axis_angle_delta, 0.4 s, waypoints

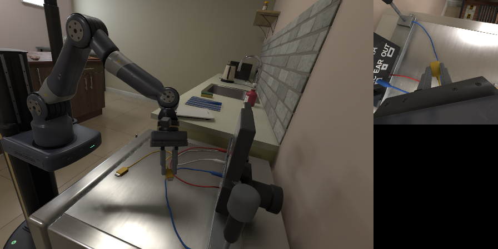R 648 -67 1041, 32 -45 -83, -82 -58 0, 22. Base. Camera 795 -465 1386, -25 88 -40, 93 33 15

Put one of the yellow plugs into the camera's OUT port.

position: 3.3 -0.3 0.1; rotation: 0.00 0.01 1.00 26.3; gripper: 0.0
base: 0.0 0.0 0.0
